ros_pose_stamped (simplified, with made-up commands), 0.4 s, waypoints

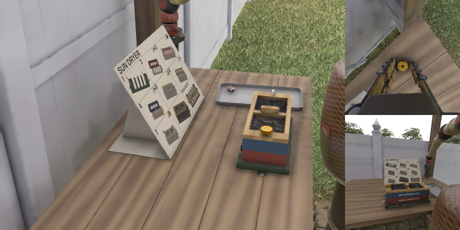R 659 -490 23, 0 1 -100, -86 -52 0, 42. Camera 737 1114 672, -4 -88 -47, -100 6 -2
pose: {position: {x: 0.6590, y: -0.4902, z: 0.0230}, orientation: {x: -0.871, y: 0.491, z: 0.003, w: 0.004}}
gripper: {position: 0.0421}

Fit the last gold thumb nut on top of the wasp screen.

pose: {position: {x: 0.6591, y: -0.4908, z: 0.0220}, orientation: {x: -0.871, y: 0.490, z: 0.003, w: 0.004}}
gripper: {position: 0.0231}
